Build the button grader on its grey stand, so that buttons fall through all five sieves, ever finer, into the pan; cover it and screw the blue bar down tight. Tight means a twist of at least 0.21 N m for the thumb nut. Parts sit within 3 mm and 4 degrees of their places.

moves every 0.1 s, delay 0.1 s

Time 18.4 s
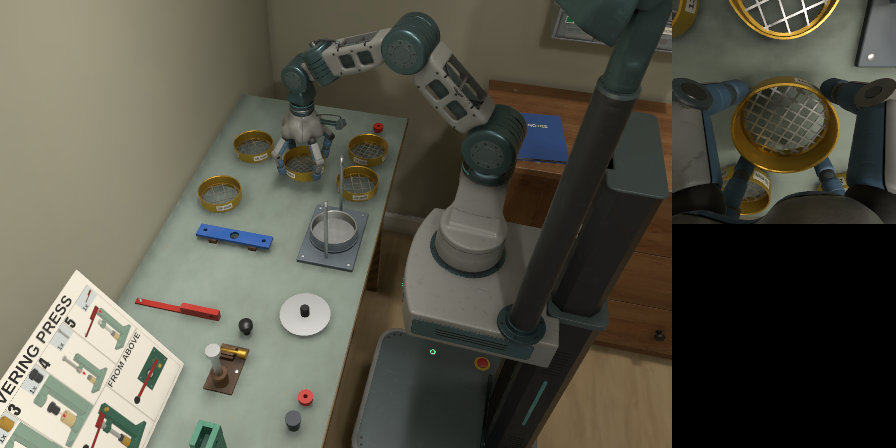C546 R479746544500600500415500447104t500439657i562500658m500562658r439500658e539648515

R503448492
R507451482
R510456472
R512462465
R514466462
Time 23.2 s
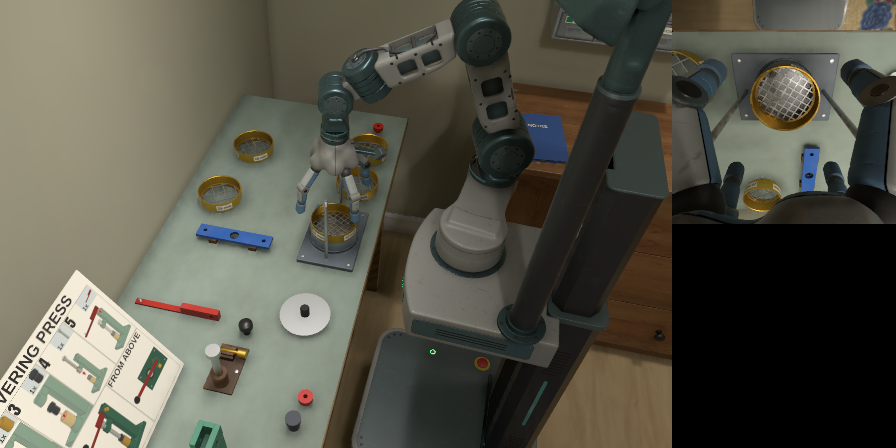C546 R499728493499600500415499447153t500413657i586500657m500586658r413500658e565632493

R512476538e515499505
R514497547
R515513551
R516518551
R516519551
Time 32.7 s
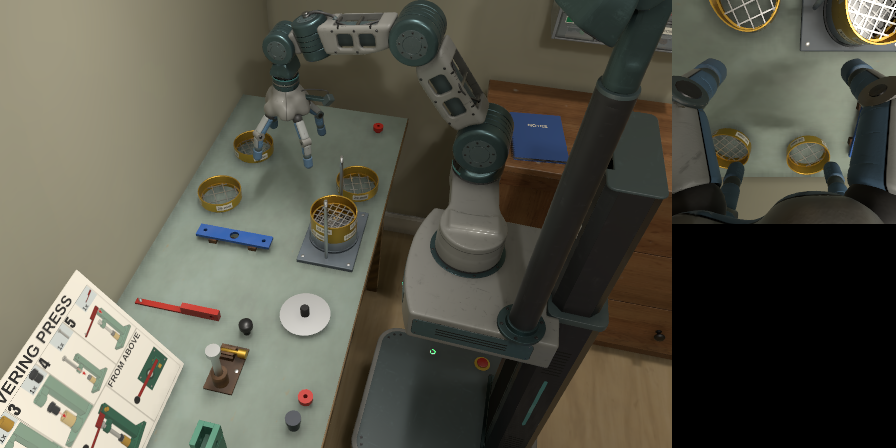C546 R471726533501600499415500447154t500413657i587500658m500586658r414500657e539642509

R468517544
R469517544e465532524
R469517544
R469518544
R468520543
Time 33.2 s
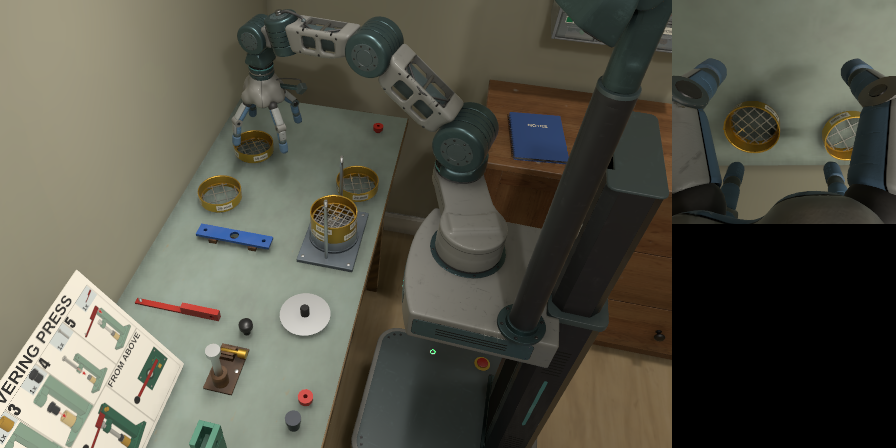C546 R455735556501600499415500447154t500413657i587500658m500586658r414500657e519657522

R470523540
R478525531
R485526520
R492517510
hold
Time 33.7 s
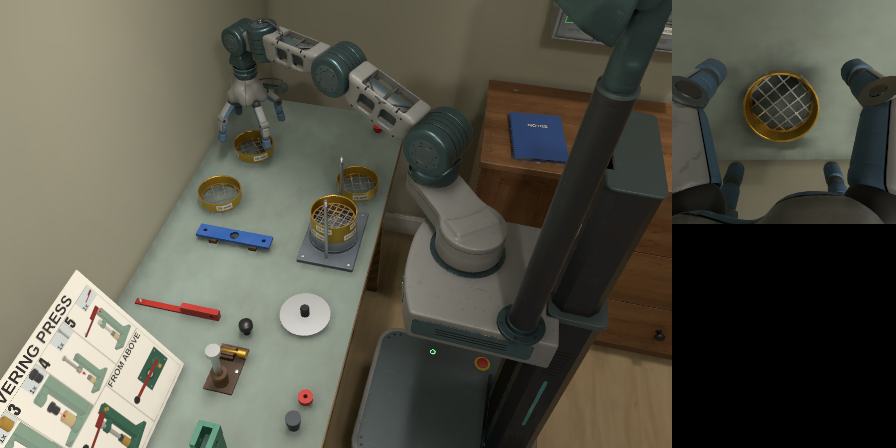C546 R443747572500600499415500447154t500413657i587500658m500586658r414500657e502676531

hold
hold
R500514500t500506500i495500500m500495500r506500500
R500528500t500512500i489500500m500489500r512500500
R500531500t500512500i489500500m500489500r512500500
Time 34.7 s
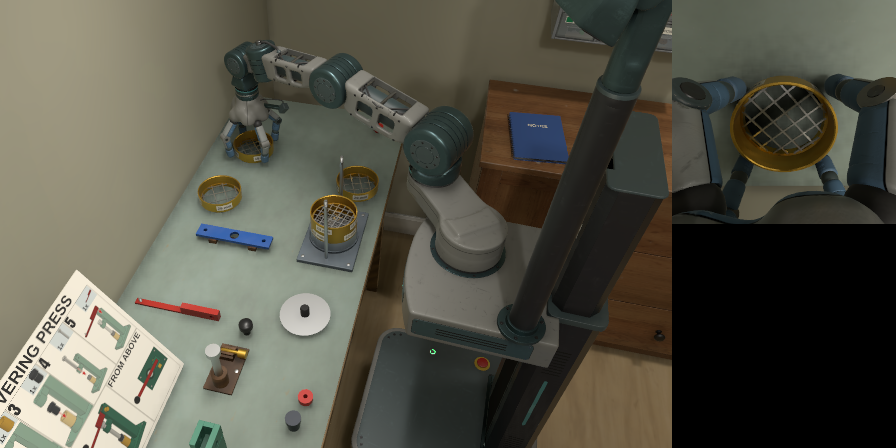C546 R443762573500600500415500447108t500438658i565500658m500566658r437500657e500684532

Rt500498500i496500500m500496500r499500500
R500500500t500503500i496500500r506500500
R500498499t500510499i488500499m500488499r515500499
R503487496t500516498i478500497m500478497r524500497
R506475492t500516498i476500497m500476497r524500497
R512465484
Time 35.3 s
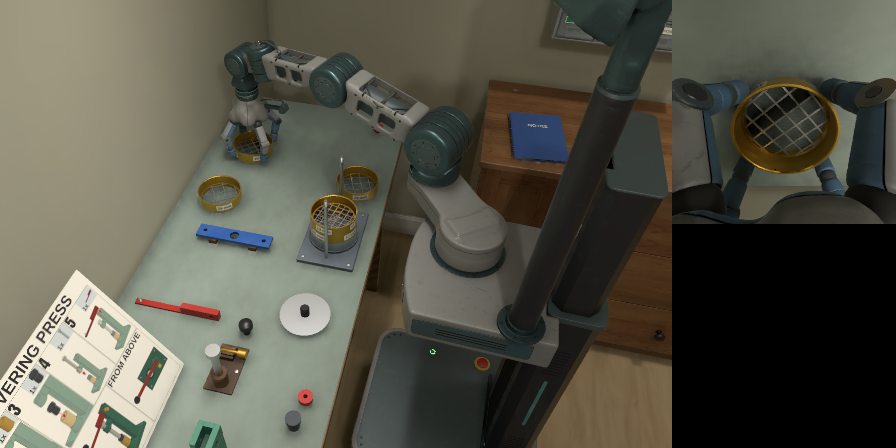C546 R443760572500600500415500447104t500440657i562500658m500563658r439500657e501682531

R517461475t500514499i479500498m500479498r522500498
R521461469t500513499i480500498m500481498r521500498
R524463466t500512499i481500498r520500498
R524465465i482500498m500482499e531468482
R524465465r519501498
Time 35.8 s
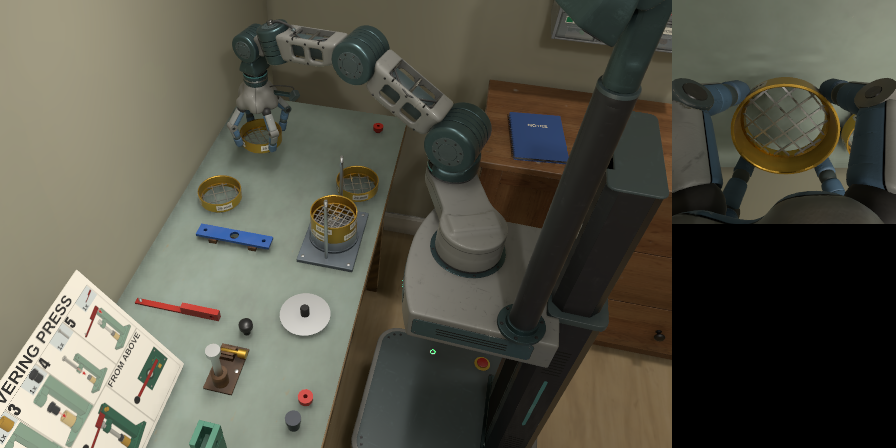C546 R454739558499600501415500448103t500440657i562500658m500563658r439500657e518659522

R525466464
R524466464
R524466464
R524466465
R525466464
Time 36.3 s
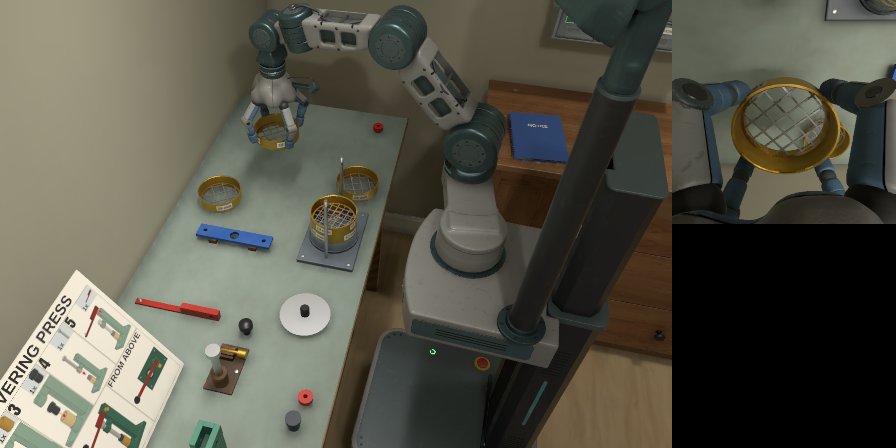C546 R466721539499600501415500448103t500440657i562500658m500563658r439500657e535644511

R526468463
R526471462
R526473461
R528477460i482501498m501482498r519501498
R529481458i482501498m501482498r519501498
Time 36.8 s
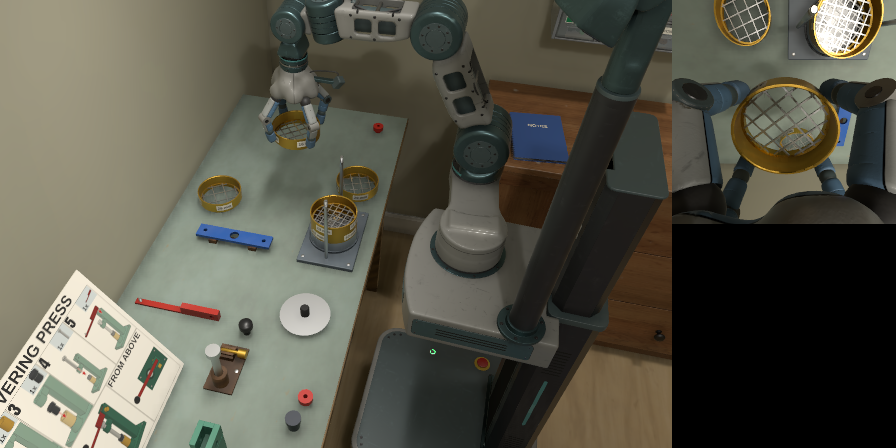C546 R479707521499600501415500447103t500440657i562500658m500563658r439500657e549635503

R530488456i482501498m501482498r519501498
R530496456i482502498m501482499r519502498
R529508458t500511499i482502498m501482499r519502498
R526519462i482502498m501482499r518502498e522499489
R516535475i482502498m501482499r518502498
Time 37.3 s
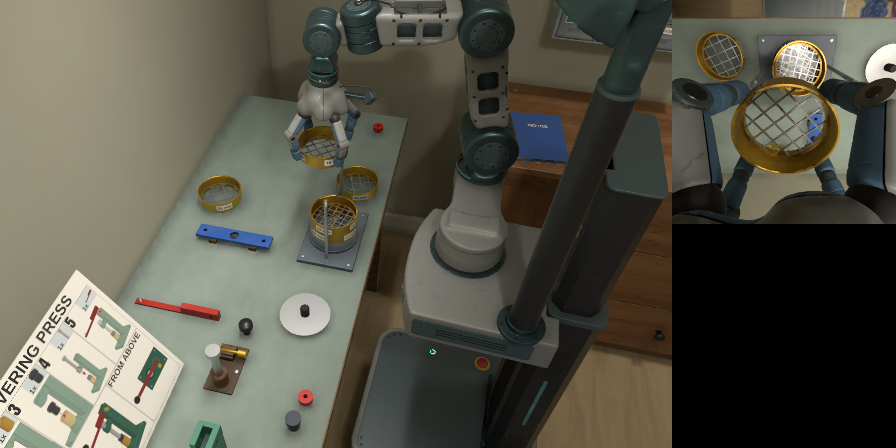C546 R496705497499600501415500447103t500440657i562500658m500563658r439500657e569630494

R507547488i482502499m501482499r518502498
R501552497i482502499m501482499r518502498
R500550500i482502498m501482499r518502498
R501540500i482502498m501482499r519502498
R500530500i482502498m501482499r519502498
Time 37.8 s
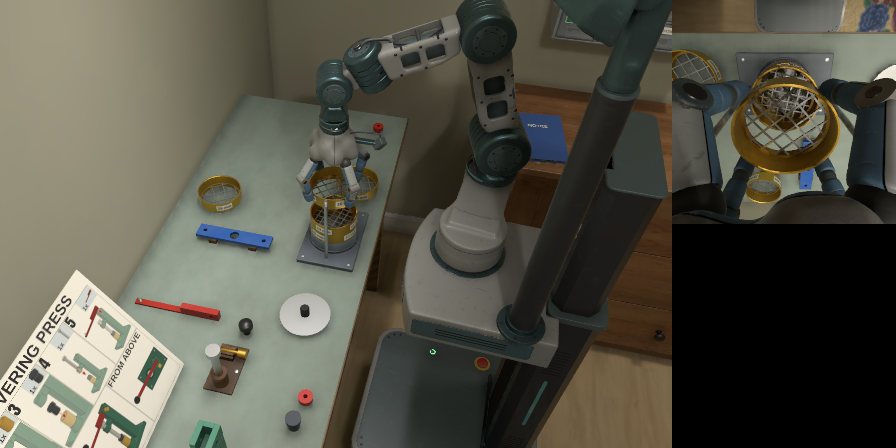C546 R499727492500600500415500447103t500440657i562500658m500563658r439500657e565631493

R500516500i482502498m501482499r519502498
Ri482502498m502482499r519502498
Ri482502498m502482499r519502498
Ri482502498m502482498r519502498
R500501500i482503499m502482499r518503498
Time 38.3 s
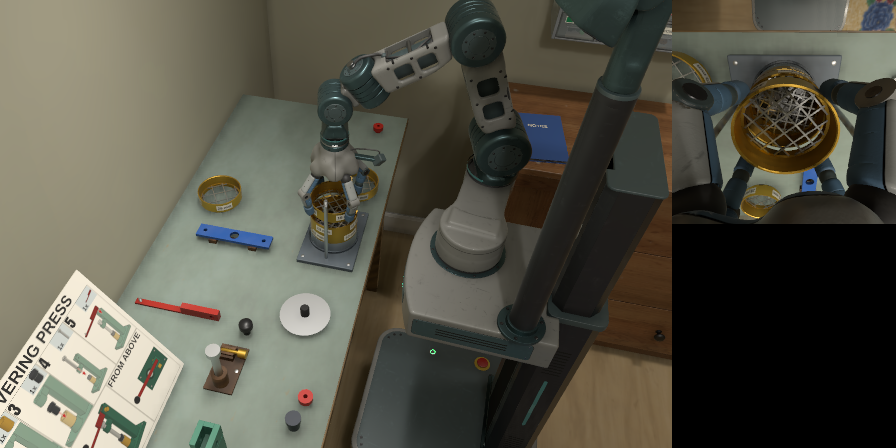C546 R499735492500600500415500447103t500440657i562500658m500563658r439500657e561633493

R500505501i482503498m502482499r518503498
R500510501i482503498m502482499r518503498
R500510500i482503498m502482498r518503498
R500508500i482503498m502482498r518503498
R500506500i482503498m502482498r518503498
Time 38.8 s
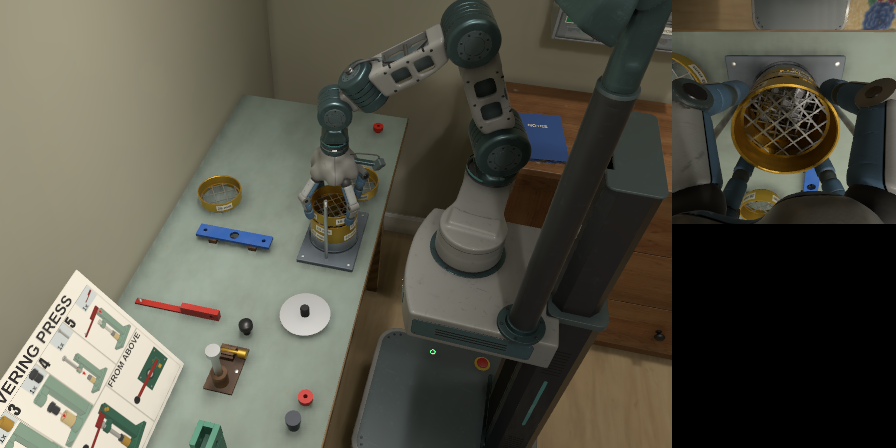C546 R499739492500600500415500447103t500440657i562500658m500563658r439500657e560633493

R500504500i482503498m502482499r518503498
Ri482503498m502482499r518503498
Ri482503498m502482499r518503498
Ri482503498m502482499r518503498
Ri482503498m502482498r518503498
R500501500t500508499i486502499m501486499r513502499
R500500500t500503500i495501500m500495500r504501500
R500499500t500499500i501500500m500501500r499500500
Rt500497500i503500500m500503500r497500500
R500497500t500495500i505500500m500505500r495500500
R500489499t500482500i517500500m500517500r483500500
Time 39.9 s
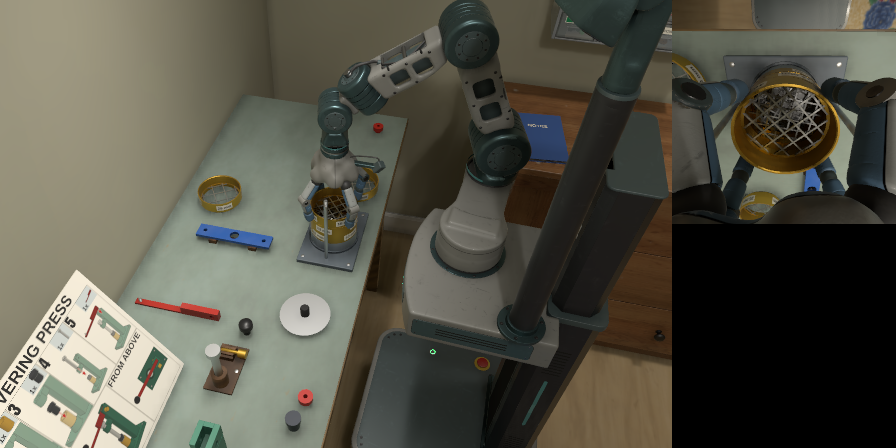C546 R499740492500600500415500447109t500437657i564500657m500565657r436500657e559634493

R500478500t500479501i522500500m500522500r477500500
R500466501t500483500m500516500r482500500
R501458503t500491500e519495499
R505460513t500497500
R510470525t500499500
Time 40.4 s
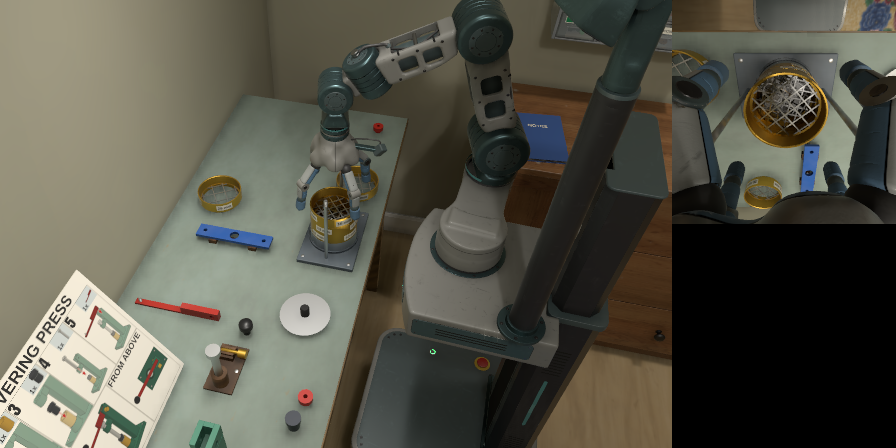C546 R500724494499600500415500447154t500414658i586500658m500587658r414500658e568631494

R512492536
R514512541
R515523541
R515527541
R514528540
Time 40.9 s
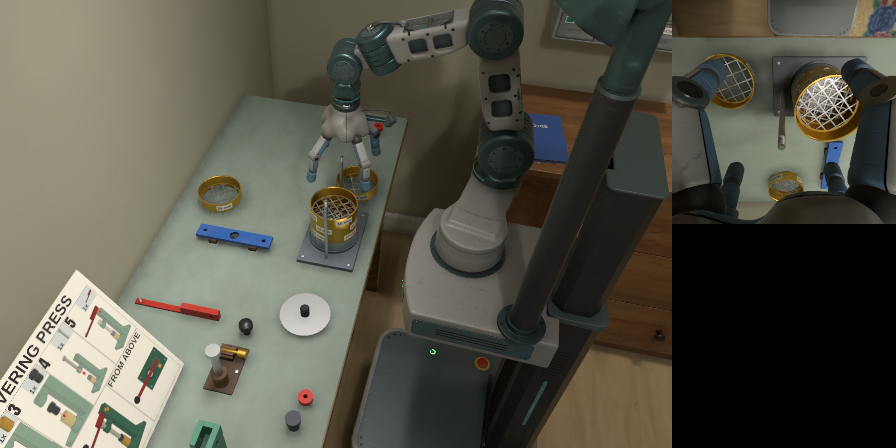C546 R507726513500600499415500447154t500413658i587500658m500587658r413500658e570631497

R514528540
R514529538
R513531535e491513515
R509530526
R506527515
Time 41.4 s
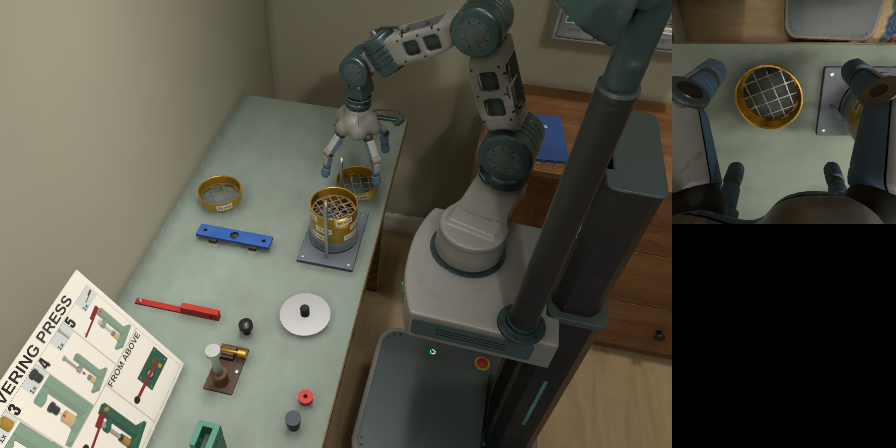C546 R514742533500600499415500447154t500413658i587500658m500587658r413500658e565636506

R502516507
hold
hold
hold
hold
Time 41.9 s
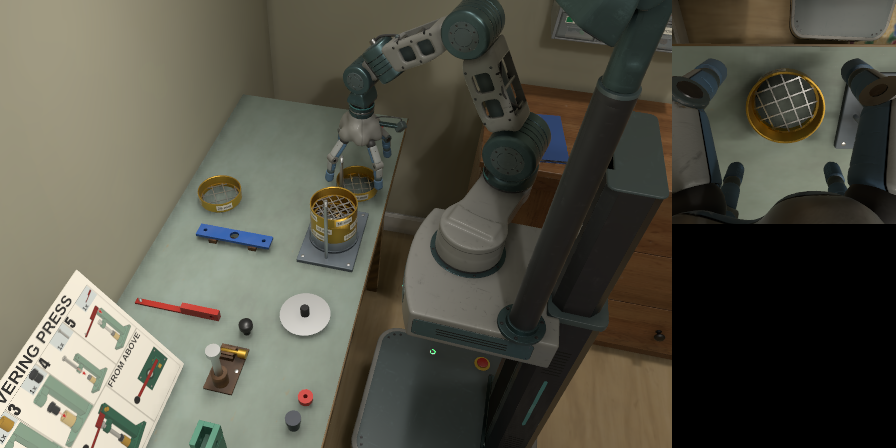C546 R515747536500600500415500447154t500413658i587500658m500587658r413500658e564638507

hold
R499514498t500511500i488500500m500489500r512500500
R497527498
R497530499t500511500i489500500m500489500r511500500
R499525500t500511500i489500500m500490500r511500500
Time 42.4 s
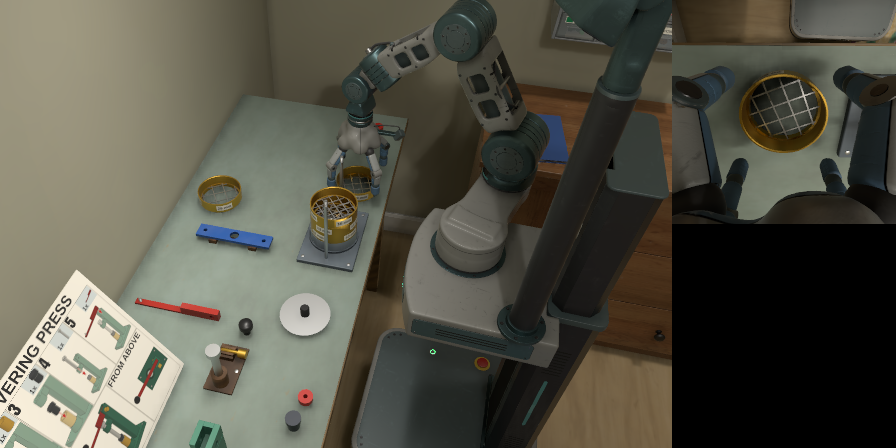C546 R514756536500600500415500447132t500425658i575500658m500576658r425500658e559641510

R501518500t500511500i489500500m500489500r511500500
R501512500t500511500i489500500m500489500r511500500
R500506499t500509500i490500500m500490500r510500500
Rt500504500i496500500m500496500r504500500
Rt500500499i500500499m500501500r500500499
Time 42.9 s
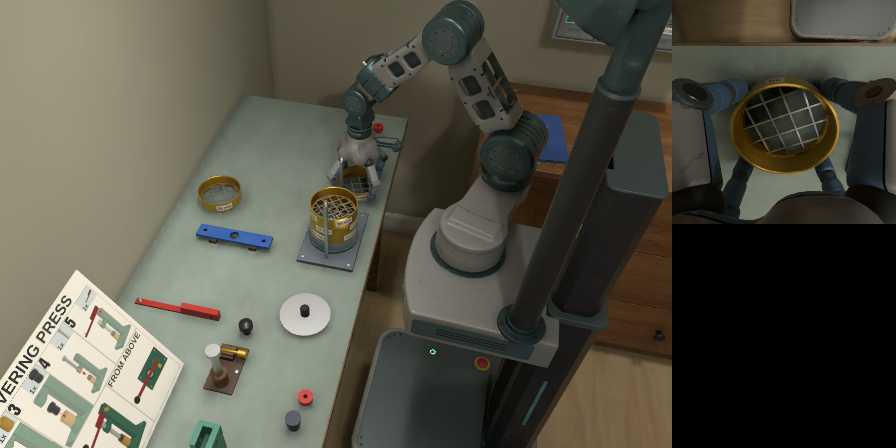C546 R514762536500600500415500447106t500438658i563500658m500564658r437500658e556643511

Rt500505499i492500499m500492499r508500499
R500497500t500512499i482500499m500482499r518500499
R500485500t500516498i476500497m500476497r524500497
R500471500t500515499
R500457500t500514499i478500498r522500498
R500448500t500513499i479500498m500479498r521500498
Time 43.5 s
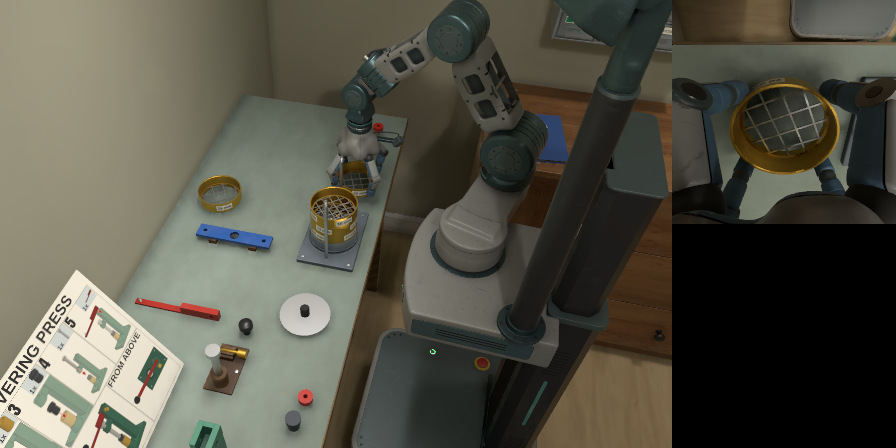C546 R514756536500600500415500447103t500440657i561500657m500562658r439500657e559640509

R500444500t500512499i480500498m500480498r519500498
R500443500i481500498m500481498e523488486
R500443500t500511499m500482498e520492488
R500444499i482500499r518500499e517493490
R497445495
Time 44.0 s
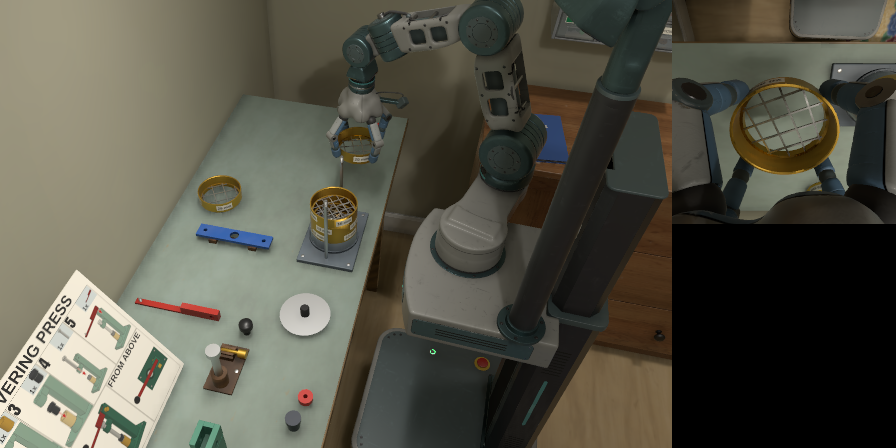C546 R514727536500600500415500447103t500440657i561500657m500562658r439500657e571633502

R494449487
R490462471
R485476457
R482488449
R481494447
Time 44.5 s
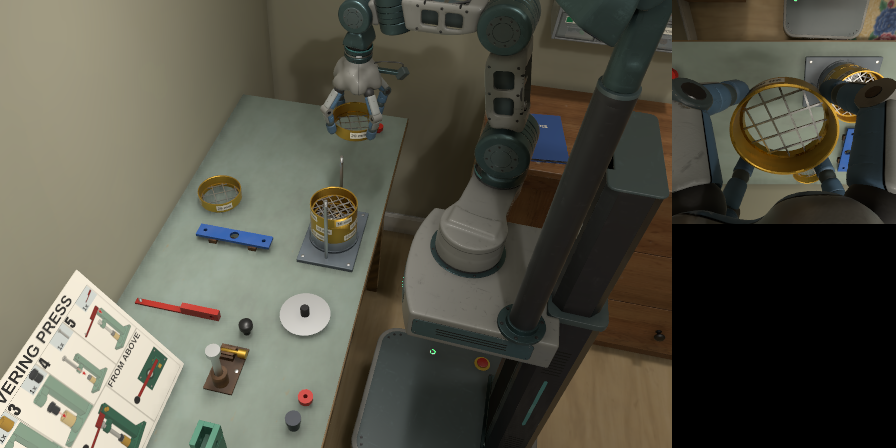C546 R509704522500600501415500448103t500439657i561500657m500562658r439500657e577629496

R482498446
R482503448
R484516455
R487530464e483504495
R493543479e484506494
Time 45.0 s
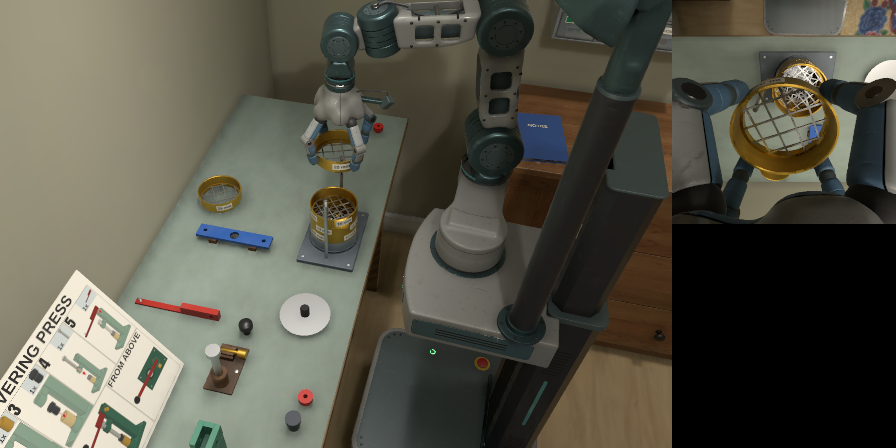C546 R501706497500600501415500447103t500439657i561500657m500562658r439500657e572629495

R498549492
R500544500
R500533501
R501518501
hold
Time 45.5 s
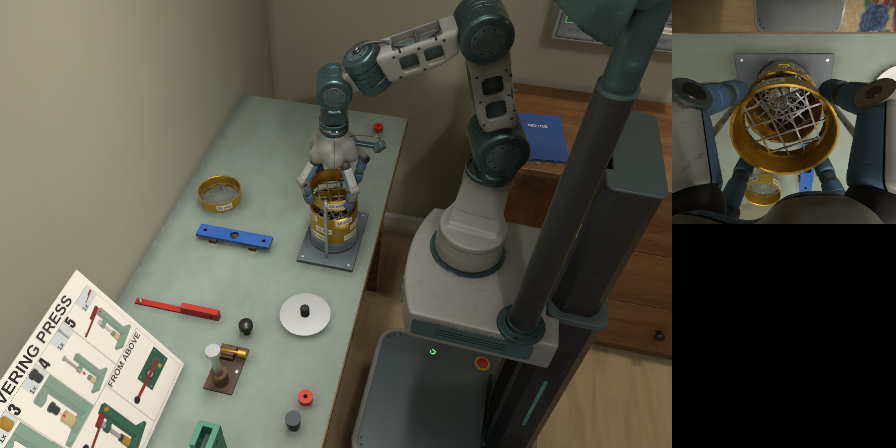C546 R499727492500600500415500447103t500439657i561500657m500562658r439500657e564631493

hold
hold
R499505500
R499510500
R500510500
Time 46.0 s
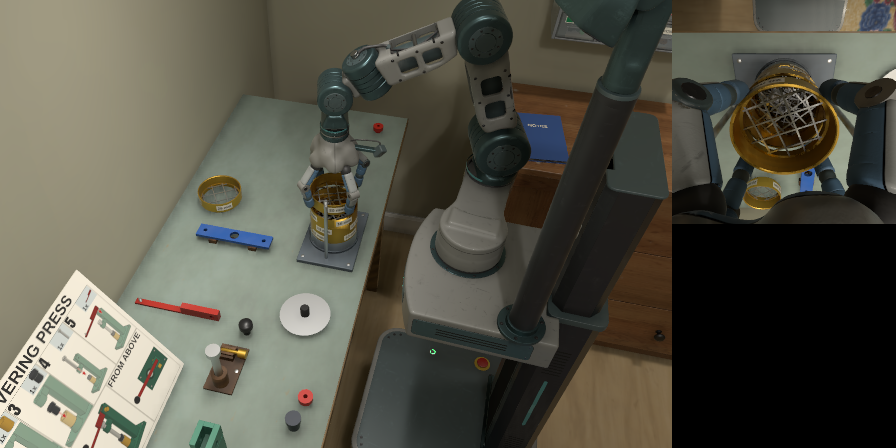C546 R499730492500600500415500447103t500439657i561500657m500562658r439500657e563632493

R500508499
R500506499
R500504500
hold
hold
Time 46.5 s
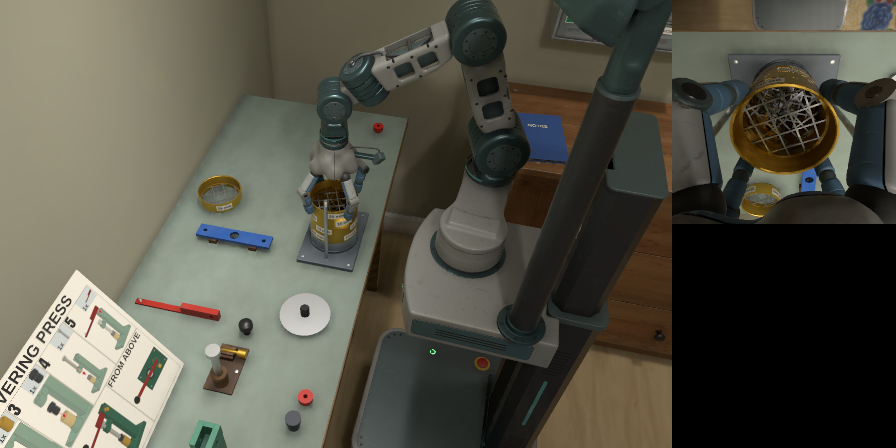C546 R499734492500600500415500447103t500439657i561500657m500562658r439500657e562632493

hold
Rt500506500i491500500m500491500r509500500
Rt500501500i501500500m500501500r500500501
R500499500t500498500i502500500m500502500r498500500
R500497500t500496500i504500500m500504500r496500500
R500488500t500489500i510500500m500510500r490500500
R500476500t500479500i521500500m500521500r479500500
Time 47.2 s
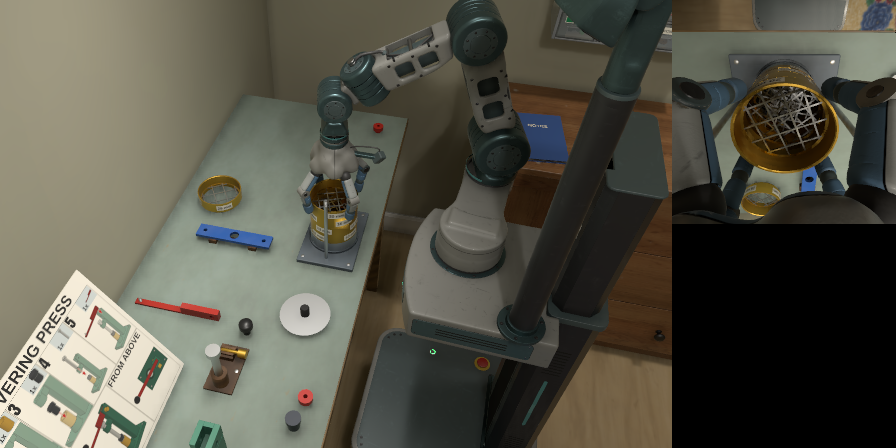C546 R499733492500600500415500447111t500436657i565500658m500566658r435500658e562632493

R499463500t500480500i520500500m500519500r480500500
R495455502r487500499
R485455507
R474460512
R463474516
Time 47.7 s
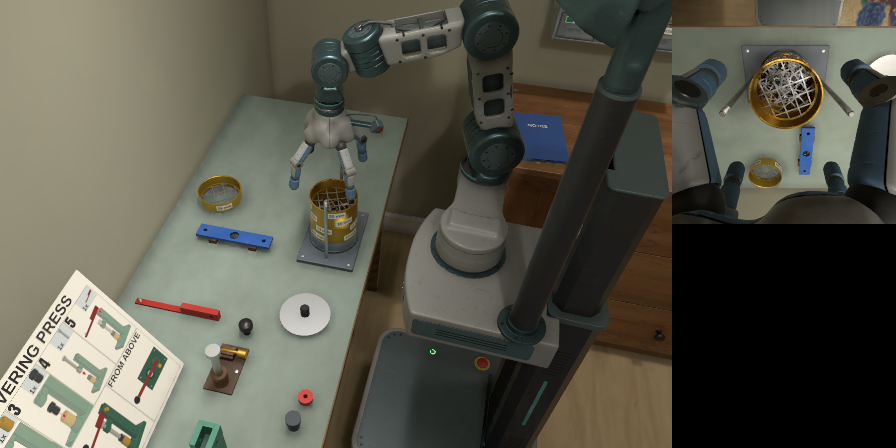C546 R495712494499600500415499447154t500413657i586500658m500586658r414500658e566630495

R455488520
R451501522e452516507
R452510522e452518508
R454517521
R454522520
